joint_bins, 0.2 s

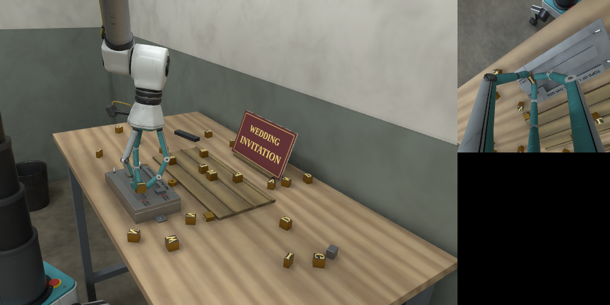R joints 27 115 -91 138 63 -39 31, 104 -498 79, -15 6 -99, 99 6 -14, 16, tips 0 -18 199, 7 4 196, -15 10 200. Torso joints 535. Base. Camera -489 -1112 529, 78 48 -40, 53 -85 3

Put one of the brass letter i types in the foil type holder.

129 128 121 126 121 138 128 1 128 128 128 128 128 128 128 128 128 128 128 128 128
